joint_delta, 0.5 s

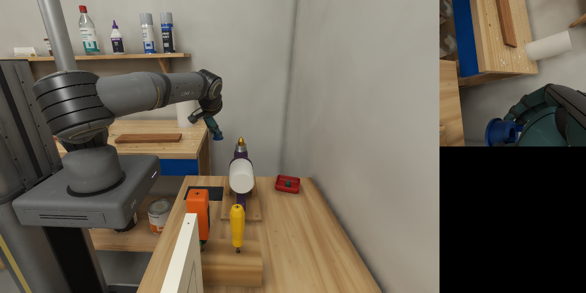R joints 60 69 100 123 -46 49 -69, 385 198 242, 36 18 -92, -44 90 0, 24, tips 13 21 104, 18 57 105, 4 57 105. Torso joints 564. Base. Camera 452 -501 486, -8 92 -38, 100 7 -2

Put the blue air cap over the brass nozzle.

R433473455356496496519485t501509498i500493498m500497499 B500500500
